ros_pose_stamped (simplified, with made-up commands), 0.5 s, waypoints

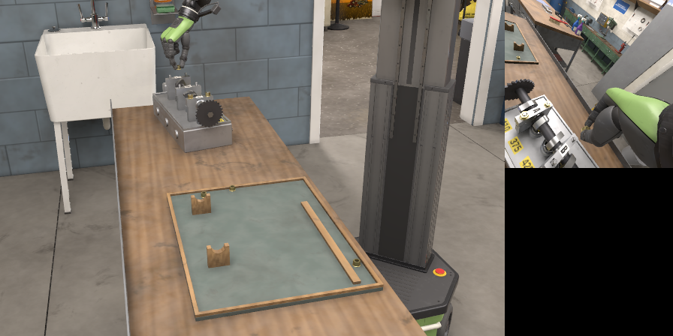R 422 -582 1075, 1 0 -100, 95 -31 0, 1, tips 16 36 125, 16 59 125, 7 45 63, -11 43 56. Base. Camera 1857 468 1562, -79 -44 -43, -48 88 -1
pose: {position: {x: 0.4221, y: -0.5823, z: 1.0751}, orientation: {x: 0.811, y: 0.586, z: 0.003, w: 0.001}}
gripper: {position: 0.0011}
thumb: {thumb_x: 0.0158, thumb_y: 0.0356, thumb_z: 0.1248}
index: {index_x: 0.0158, index_y: 0.0587, index_z: 0.1255}
middle: {middle_x: 0.0068, middle_y: 0.0447, middle_z: 0.0626}
ring: {ring_x: -0.0108, ring_y: 0.0428, ring_z: 0.0558}
base: {forward: 0.0000, left: 0.0000, turn_left: 0.000}

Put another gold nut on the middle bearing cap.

pose: {position: {x: 0.4203, y: -0.5812, z: 1.0607}, orientation: {x: 0.810, y: 0.586, z: 0.004, w: 0.001}}
gripper: {position: 0.0000}
thumb: {thumb_x: 0.0166, thumb_y: 0.0467, thumb_z: 0.1216}
index: {index_x: 0.0176, index_y: 0.0471, index_z: 0.1216}
middle: {middle_x: 0.0068, middle_y: 0.0447, middle_z: 0.0624}
base: {forward: -0.0002, left: 0.0000, turn_left: 0.001}
